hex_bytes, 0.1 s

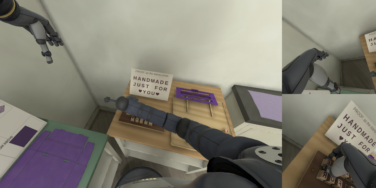R -74 626 406, 0 100 0, 26 0 97, 5, tips 16 33 124, 16 60 125, 7 45 62, -10 42 56, -22 42 51. L -300 191 357, 0 100 0, 21 0 -98, 96, tips 15 12 123, 21 -106 124, 4 -106 125, -13 -107 122, -28 -104 102. Base. Camera 666, 0 77 64, 100 0 0

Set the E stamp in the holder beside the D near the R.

8047FD7F4800800800FFF7FF7CF8117F282D8158008008008068147F8800800800800800800800800800000800800800800800800800800800800800800800800800800800800
